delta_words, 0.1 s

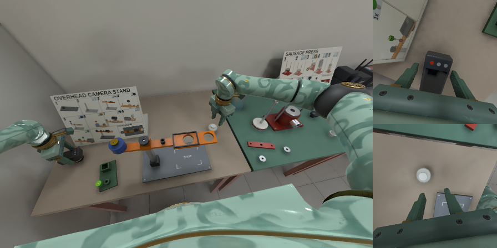R 153 475 392, 0 100 -1, 52 -1 -86, 42. L -566 574 251, 0 100 1, 44 1 -90, 73. Base. Camera 626, 0 79 61, 100 0 0

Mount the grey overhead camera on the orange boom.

R right 0 L down 1 tipaway 0 close 40 B500500500
